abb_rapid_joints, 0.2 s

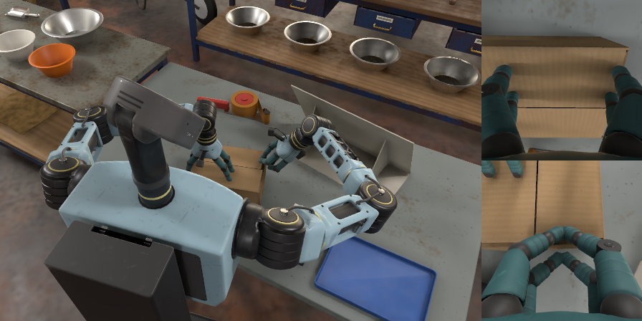R joints 64 45 -71 86 105 -69 25, 509 -107 890, -6 62 -79, 99 10 0, 0, tips 19 -3 130, 19 6 131, -19 5 130, -19 -4 130. L joints 72 28 -80 106 76 -96 -9, 417 53 902, 0 0 -100, -10 100 0, 112, tips 19 66 131, 19 -66 131, -19 -66 132, -19 66 131. Torso joints 681. Base. Camera -348 -300 1839, 65 21 -73, 30 -95 -1
T_ROB_R: MoveAbsJ [63.8,44.7,-71.4,85.9,105.5,-68.8,25.4], vmax, fine, tool0;
T_ROB_R: g_MoveTo 0.0;
T_ROB_R: Set_thumb [18.8,-2.9,130.0];
T_ROB_R: Set_index [18.6,6.4,130.6];
T_ROB_R: Set_middle [-18.6,5.2,130.2];
T_ROB_R: Set_ring [-18.6,-4.4,130.1];
T_ROB_L: MoveAbsJ [72.5,28.1,-79.6,106.1,75.7,-96.1,-8.6], vmax, fine, tool0;
T_ROB_L: g_MoveTo 111.7;
T_ROB_L: Set_thumb [18.8,65.8,131.2];
T_ROB_L: Set_index [18.6,-65.7,131.4];
T_ROB_L: Set_middle [-18.6,-66.0,131.5];
T_ROB_L: Set_ring [-18.6,66.2,131.3];
Set_torso [681.4];
Set_base [0.0,0.0,0.0];

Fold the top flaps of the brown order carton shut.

T_ROB_R: MoveAbsJ [66.5,44.2,-71.4,85.3,106.4,-70.8,26.8], vmax, fine, tool0;
T_ROB_R: g_MoveTo 0.4;
T_ROB_R: Set_thumb [18.0,18.5,116.3];
T_ROB_R: Set_index [18.6,-27.0,107.3];
T_ROB_R: Set_middle [-18.6,-25.9,107.9];
T_ROB_R: Set_ring [-18.6,26.3,107.0];
T_ROB_L: MoveAbsJ [74.1,28.0,-77.8,107.6,78.1,-98.6,-7.3], vmax, fine, tool0;
T_ROB_L: g_MoveTo 111.3;
T_ROB_L: Set_thumb [18.8,65.4,131.2];
T_ROB_L: Set_index [18.6,-65.5,131.7];
T_ROB_L: Set_middle [-18.6,-65.6,131.5];
T_ROB_L: Set_ring [-18.6,65.3,130.7];
Set_base [0.2,0.1,0.0];
